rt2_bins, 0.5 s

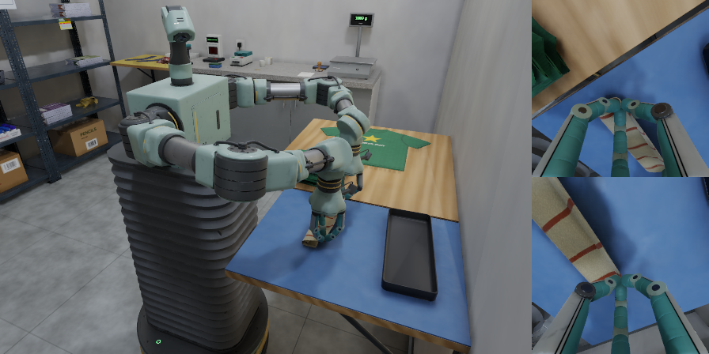R 498 -105 45, -1 0 -100, 45 -89 0, 1, tips 0 -7 148, 9 5 147, -7 5 147. L 509 123 45, -1 0 -100, 100 -5 -1, 2, tips 0 10 145, 7 -5 144, -7 -5 144. Base. Camera 636 -854 628, -33 81 -48, 93 38 0

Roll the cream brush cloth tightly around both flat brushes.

0 142 125 113 128 128 128 248 128 114 131 140 135 133 115 135 133 142 125 114 128 128 128 239 128 135 131 136 124 132 120 124 131 128 128 128
